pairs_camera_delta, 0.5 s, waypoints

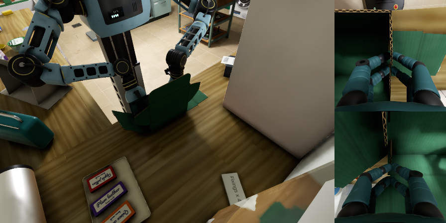R -93 20 737, 39 87 31, 81 -48 34, 0, tips 18 -4 130, 19 7 132, -19 6 131, -19 -5 131. L 51 -73 864, 6 65 76, 82 -46 33, 0, tips 19 9 129, 19 -6 128, -19 -7 129, -19 8 129. Base. Camera 656, -6 -65 -76

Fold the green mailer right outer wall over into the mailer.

R: position x=+1 y=+3 z=+2 thumb thumb_x=+1 thumb_y=+3 thumb_z=-1 index index_x=+0 index_y=-10 index_z=-5 middle middle_x=+0 middle_y=-9 middle_z=-4 ring ring_x=+0 ring_y=+9 ring_z=-4 | L: position x=+6 y=+18 z=+11 thumb thumb_x=+0 thumb_y=-3 thumb_z=-1 index index_x=+0 index_y=+5 index_z=-3 middle middle_x=+0 middle_y=+8 middle_z=-3 ring ring_x=+0 ring_y=-8 ring_z=-3 | base forward=+0 left=+0 turn_left=+0.0
